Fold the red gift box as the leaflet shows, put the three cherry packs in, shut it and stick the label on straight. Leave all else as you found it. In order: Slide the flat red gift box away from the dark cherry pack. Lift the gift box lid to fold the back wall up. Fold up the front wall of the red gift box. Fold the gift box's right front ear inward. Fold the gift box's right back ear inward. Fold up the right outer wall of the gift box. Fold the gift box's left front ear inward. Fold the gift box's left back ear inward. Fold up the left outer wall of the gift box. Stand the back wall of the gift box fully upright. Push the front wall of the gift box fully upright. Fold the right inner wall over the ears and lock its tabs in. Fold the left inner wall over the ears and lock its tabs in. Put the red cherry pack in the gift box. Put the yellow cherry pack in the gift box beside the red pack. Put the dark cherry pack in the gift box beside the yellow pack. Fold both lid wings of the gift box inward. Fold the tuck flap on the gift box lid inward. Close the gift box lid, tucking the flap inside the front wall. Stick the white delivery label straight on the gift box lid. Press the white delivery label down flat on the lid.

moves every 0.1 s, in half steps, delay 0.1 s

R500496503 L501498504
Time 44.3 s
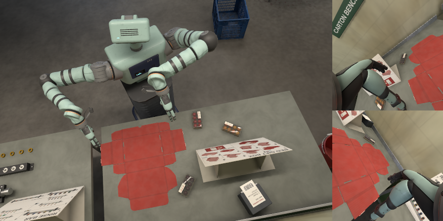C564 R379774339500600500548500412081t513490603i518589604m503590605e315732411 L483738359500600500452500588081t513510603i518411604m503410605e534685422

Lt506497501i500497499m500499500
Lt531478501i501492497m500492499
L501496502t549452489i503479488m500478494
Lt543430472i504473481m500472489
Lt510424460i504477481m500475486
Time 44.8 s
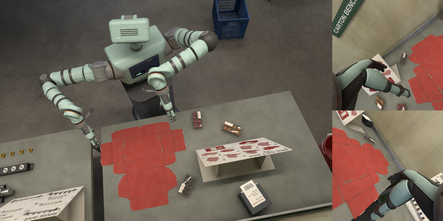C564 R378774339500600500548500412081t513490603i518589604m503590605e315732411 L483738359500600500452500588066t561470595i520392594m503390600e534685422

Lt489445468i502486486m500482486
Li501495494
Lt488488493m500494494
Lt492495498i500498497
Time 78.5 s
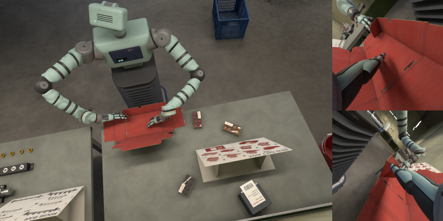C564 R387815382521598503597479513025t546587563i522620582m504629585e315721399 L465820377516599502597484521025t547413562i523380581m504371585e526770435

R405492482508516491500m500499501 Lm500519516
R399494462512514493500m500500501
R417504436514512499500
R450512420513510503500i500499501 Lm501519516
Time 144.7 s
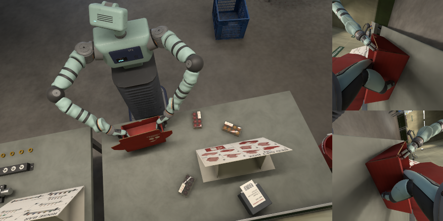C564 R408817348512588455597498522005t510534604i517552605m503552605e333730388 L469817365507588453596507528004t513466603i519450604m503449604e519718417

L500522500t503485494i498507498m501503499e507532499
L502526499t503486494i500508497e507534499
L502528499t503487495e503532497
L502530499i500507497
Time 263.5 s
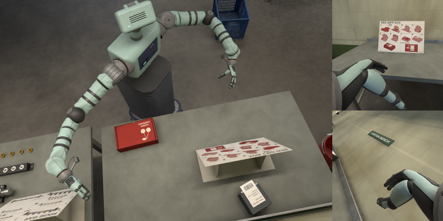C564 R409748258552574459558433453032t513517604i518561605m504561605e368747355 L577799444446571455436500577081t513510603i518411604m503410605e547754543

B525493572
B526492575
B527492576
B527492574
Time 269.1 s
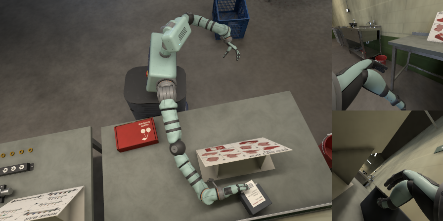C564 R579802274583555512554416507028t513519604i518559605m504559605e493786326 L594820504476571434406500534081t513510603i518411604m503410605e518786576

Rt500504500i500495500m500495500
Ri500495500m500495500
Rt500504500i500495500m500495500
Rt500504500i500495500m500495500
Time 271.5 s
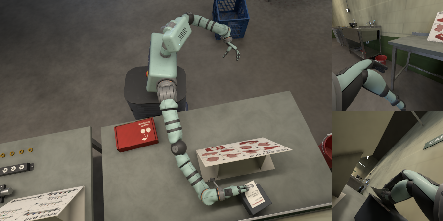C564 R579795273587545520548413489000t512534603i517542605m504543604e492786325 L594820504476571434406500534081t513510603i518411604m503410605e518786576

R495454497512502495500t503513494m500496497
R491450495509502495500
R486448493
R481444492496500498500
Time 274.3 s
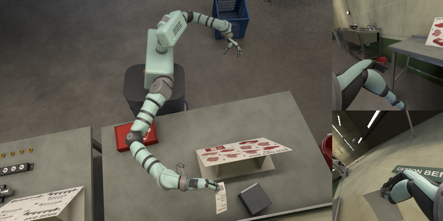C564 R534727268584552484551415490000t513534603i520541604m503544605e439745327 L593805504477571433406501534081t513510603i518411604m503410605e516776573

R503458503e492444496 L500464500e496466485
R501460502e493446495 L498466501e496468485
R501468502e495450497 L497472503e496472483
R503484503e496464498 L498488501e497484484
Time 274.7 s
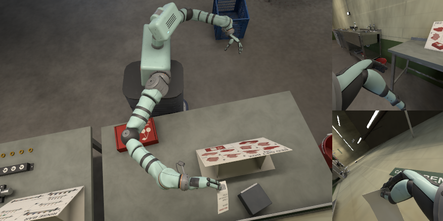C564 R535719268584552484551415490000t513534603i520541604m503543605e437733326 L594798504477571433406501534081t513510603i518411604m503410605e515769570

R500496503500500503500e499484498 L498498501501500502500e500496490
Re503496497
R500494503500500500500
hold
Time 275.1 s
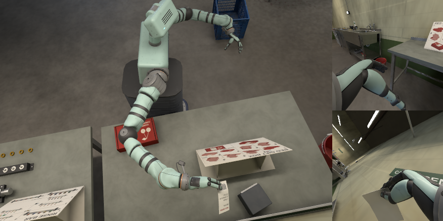C564 R535720268583553484552415490000t513534603i520541604m503543605e437731326 L594799504476571434406499534081t513510603i518411604m503410605e515769569

hold
Rt503513495i496490495 B499501496
L498496501 B495502486
B490504473
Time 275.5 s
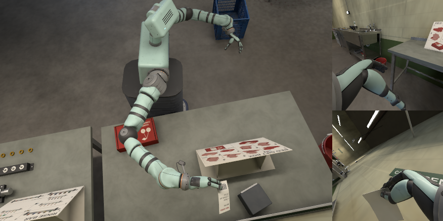C564 R533720268583553483552415489000t513534603i517541605m503543605e433731327 L594799503475571434406500535081t513510603i518411604m503410605e516768568

B486506461
Ri502491496m500497498 B482507450
B479509441
R497496503 B477510434
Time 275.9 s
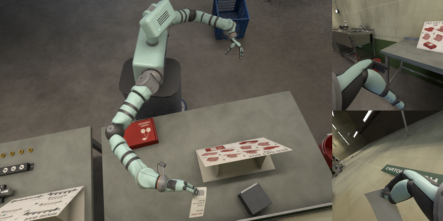C564 R495719262579553470550415481000t513534603i516542605m503542604e407731336 L592798485465571439413500549081t513510603i518411604m503410605e524768562

Ri501489495 B475511429
B474512425
B474512425
B475512427
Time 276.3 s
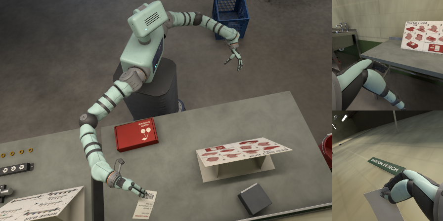C564 R446720263572553456545415472000t514534603i518542605m503543604e371731356 L585798462454571447424500565081t513510603i518411604m503410605e535768550

B476511431
B478510437
B481508446
B485507455
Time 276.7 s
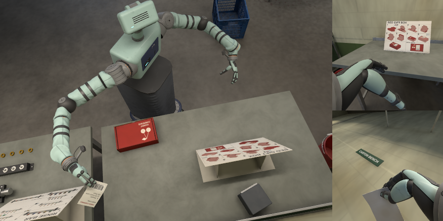C564 R393719277560553441538415462000t514534603i519542605m503543604e344731379 L573798440443571458440500580081t513510603i518411604m503410605e543768538

B489505467
B492503479
B497501491
B499499492
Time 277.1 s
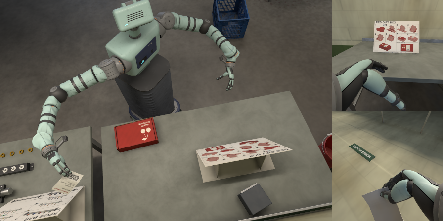C564 R377719283556553436535415460000t514534603i519542605m503543604e335732389 L568798433441571462446500584081t513510603i518411604m503410605e545768533

B498496484
B497494471
B496492459
B494489449
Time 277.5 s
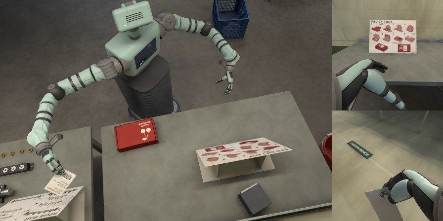C564 R364719286552553433532415458000t514534603i519542605m503543604e325731396 L563799423438571466452500588081t513510603i518411604m503410605e547768522

B492487440
B492487433
Rt501513495i498488494m501496498 B491486428
B491485425
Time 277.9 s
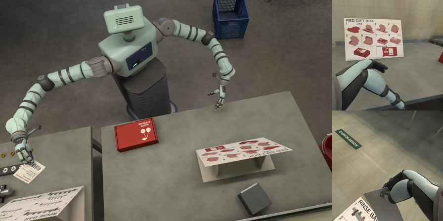C564 R315719303536553423522415452000t514534603i518542605m503543604e304731417 L540798394432571481472500596081t513510603i518411604m503410605e547768496

B491485424
Ri501489495 B491485426
B491486430
B492487435
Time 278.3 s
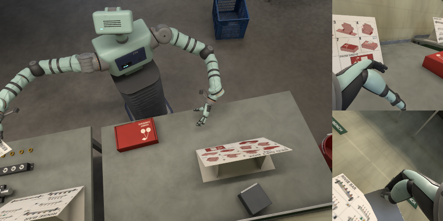C564 R276720327520553418512415448000t512534603i514542604m504542604e287731444 L515798371430571494492500600081t513510603i518411604m503410605e540768467

B493488443
B494490453
B496493463
B498495475
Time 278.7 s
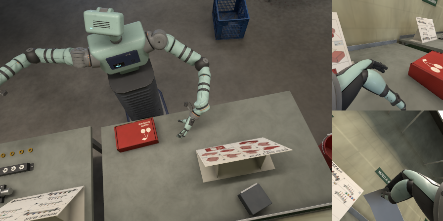C564 R246720355505553415503415447000t512534603i514542604m504542604e278731464 L489798356430571507509500600081t513510603i518411604m503410605e533768449

B499497487
hold
hold
hold
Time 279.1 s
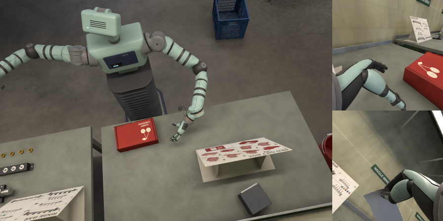C564 R243719358503553415502415447000t512534603i514542604m504542604e277731467 L486799354430571509512500599081t513510603i518411604m503410605e531768446

hold
hold
R534506501498490501500 L496490501496504498500t500495501i500507501m500505500
R571518496498482504500 L489482499491508495500t500494501i500509501m500506500
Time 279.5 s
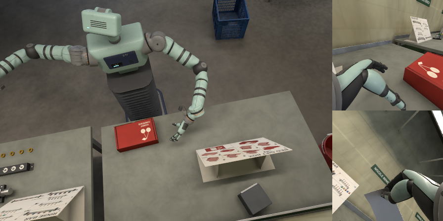C564 R246720358506553415503415447000t512534603i514542604m504542604e277732468 L485798354431571508513501599081t513510603i518413604m503411605e531768446

R596526494497474505500 L483476498486510493500i500508501m500506501
R612530491497468505500 L480474498486512493500i500506501m500506501
R619532490497466505500 L480472498486512493500i500506500m500506500
R622534491497466505500 L480472498485512491500t500498501
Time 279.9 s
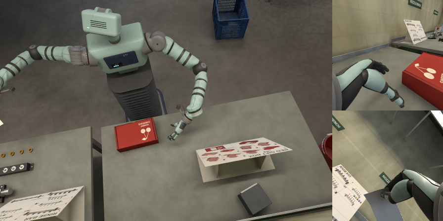C564 R270727356521551417518414452000t512534603i514542604m504542604e278740469 L481793353435576507521510597071t513504605i518423606m503419605e531768444

R622534491495466507500t502513494i502488494m500497498 L479472499485512491500t500498500i500503500m500505500
R622534491495464507500 L479474499485512491500t500498499i500505500m500505500
R622534491497464505500 L477478498484512493500t500498499i500505500m500505500
R620534492497466505500t501513495i500490495 L477480498484512493500t500497500m500505500
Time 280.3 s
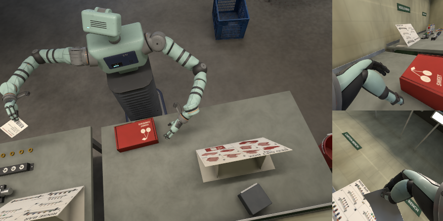C564 R293735353537550422531414460000t512534603i517541604m504543604e278747465 L477789353441580504530518594063t513501605i518427605m503424605e530767442

R621534493497466505500 L477482498485512491500t500495500i500505500m500505500
R621534496497464505500 L477484498485512491500t500495500i500505500m500505500
R621536499497464505500i498492496m500495498 L476486496485514491500t500496500i500505500m500505500
R621538502495466507500e504524445 L475488498486514493500t500496500i500505500m500505500
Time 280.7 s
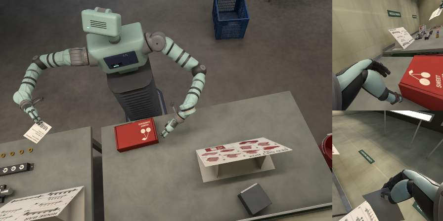C564 R320743352554550432543414472000t512534603i519541604m504544605e278752456 L472786351446584499540526588052t513496605i518433605m503430605e528767439

R620540505495466507500e506526444 L476492499486512493500t500495500i500505500m500505500
R620540510497466505500t502512495i499490495e509524438 L475494498485512491500i500505500m500505500
R618542514498466507500e510520437 L475496498485512491500t500495500i500505500m500505500
R618542517496466508500 L475498498485512491500t500495500i500505500m500505500
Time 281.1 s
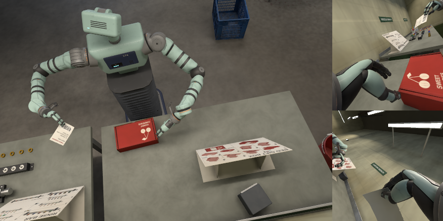C564 R347753353567550446552416486000t512534603i517542604m504543605e280758444 L466785350451587495550532580042t513492605i518439605m503436605e526769436

R616544519495466507500 L473500499484512493500t500495500i500505500m500505500
R617544520497466505500 L472500497484512493500t500495500i500505500m500505500
R617544520498466507500 L472500497485512491500t500495500i500505500m500505500
R617544520496466508500 L473500499485512491500t500495500i500505500m500505500
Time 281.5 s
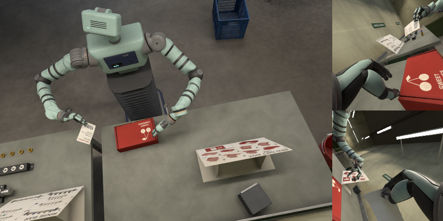C564 R376764357578552465557418505000t512534603i517542604m504543605e285763428 L460785349457590488561538570028t513485605i518446605m503443605e523771434

R616544521495468507500 L473500499485512491500t500495500i500506500m500505500
R616546521495468507500e561538416 L472500497485512491500t500494500i500506500m500505500
R615548520496468508500e572538418 L472498497485514491500t500494500i500506500m500505500
R612548520498470507500e577532424 L475498498486512493500t500494500i500506500m500505500
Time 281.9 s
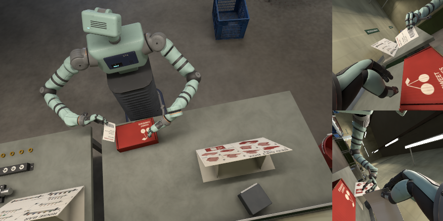C564 R401775362582555482558421521000t512534603i517542604m504543605e298771410 L453786347462591482570541559016t513479605i518453606m503449605e519772431

R598544518497478505500 L479500499488510495500t500494500i500506500m500505500
R575540516498486504500 L482500500488508495500t500494500m500505500
R550532513 L486498501492506496500t500494500m500505500
R532524510498498501500 L488498502495504497500t499494500m500505500
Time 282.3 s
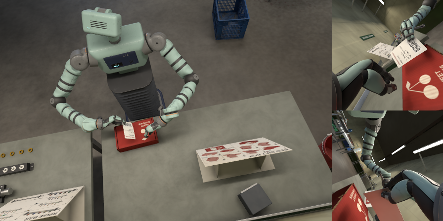C564 R417784365582557491556423529000t512534603i517542604m504543605e310776401 L450787346464591477574542552004t513473605i518458605m503454605e517774429

R515512506 Lt499494500
Lt500494500
Lt500494499
R500498503 Lt501492497i499504499m500502499
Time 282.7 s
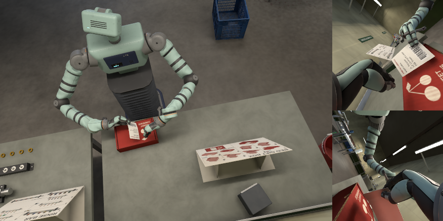C564 R420786365582557491556423530000t512534603i517542604m504543605e312777401 L449787346465591476576542550000t512467605i518459605m503458605e516774429

Li499504499
Lt501496498i500502499m500501499
R498498501 L503496503t501496499i500503499
hold
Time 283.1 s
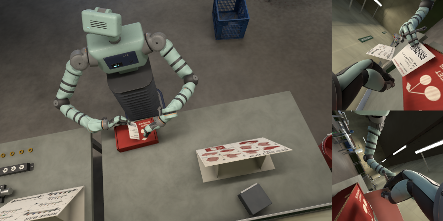C564 R420787366582557491557423530000t512534603i517542604m504543605e312777401 L449787346465591476576542550000t512467604i518460605m503459605e516774429

R498498501
hold
Lt501496499i500502499
Rt503512495m500494497
R500502503500502500500
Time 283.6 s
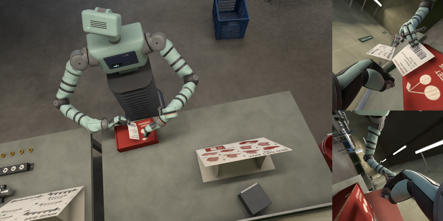C564 R420787365582557491557423530000t512534603i517542604m504543605e312777401 L449787346465591476576542550000t512467605i518460605m503459605e517774429

R499510506500508503500 Li500501500
R499514506500508503500 Lt501496498
R499516506 Li500500499
R497518503500502500500
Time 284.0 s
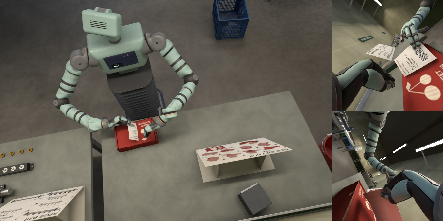C564 R420790366581558488559424527000t513534603i517542604m504543605e311779403 L449787347465591476576542550000t512466604i518459605m503459605e517774429

R492516499503504500500
R487514497504506502500
R486512499504506502500
R489512499503506500500
